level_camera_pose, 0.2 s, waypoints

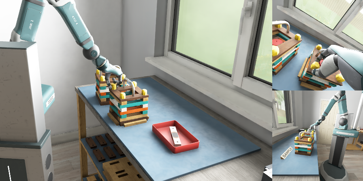R -98 538 1354, -4 98 20, 96 -1 26, 10, tips 11 29 124, 18 64 126, 6 44 72. Base. Camera 714, 1 38 92, 100 -3 0
R476635589496598520596499526010t500500500i500500500m500500500 B500500500

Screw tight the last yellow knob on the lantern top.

R476634588497597525598498519015t503496501i498505500m500500503
